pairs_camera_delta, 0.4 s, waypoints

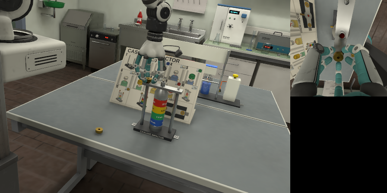R 14 -74 948, -14 91 38, -91 4 -42, 39, tips 0 -27 146, 26 -9 146, 16 22 146, -16 23 146, -27 -8 146. Base. Camera 522, 14 -91 -38

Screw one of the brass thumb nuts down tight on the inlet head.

position x=+0 y=+1 z=+0 rotation rx=+0.0 ry=+0.1 rz=+0.0 grip=-1 thumb thumb_x=+0 thumb_y=+0 thumb_z=+0 index index_x=+0 index_y=+0 index_z=+0 middle middle_x=+0 middle_y=-1 middle_z=+0 ring ring_x=+0 ring_y=+0 ring_z=+0 little little_x=+0 little_y=+0 little_z=+0 | base forward=+0 left=+0 turn_left=+0.0
